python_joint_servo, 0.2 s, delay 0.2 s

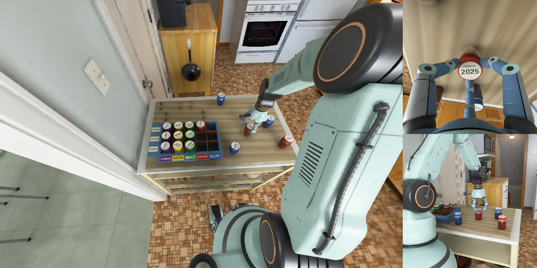R joints 12 25 109 3 38 2, 442 -93 87, 0 0 -100, 96 -27 0, 41, tips 0 -29 146, 26 14 146, -24 14 146. Torso joints 278. Base. Head -4 58. Camera 42 205 684, 53 -4 -85, -7 -100 0
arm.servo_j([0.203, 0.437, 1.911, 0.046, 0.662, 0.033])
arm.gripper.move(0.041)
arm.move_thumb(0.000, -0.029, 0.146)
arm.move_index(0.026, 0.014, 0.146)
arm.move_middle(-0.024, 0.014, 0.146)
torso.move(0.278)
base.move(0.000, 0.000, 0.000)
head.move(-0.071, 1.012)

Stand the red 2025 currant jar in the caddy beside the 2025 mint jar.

arm.servo_j([0.184, 0.307, 1.875, 0.035, 0.827, 0.065])
arm.gripper.move(0.026)
arm.move_thumb(0.000, -0.007, 0.137)
arm.move_index(-0.001, 0.000, 0.133)
arm.move_middle(0.003, -0.002, 0.132)
head.move(-0.073, 1.010)
